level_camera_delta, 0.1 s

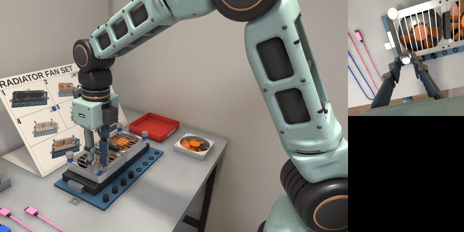R -162 400 545, 0 100 0, 44 0 90, 29. Base. Camera 505, 4 42 91, 100 -9 0

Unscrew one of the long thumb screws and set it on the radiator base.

R499500500500493500483
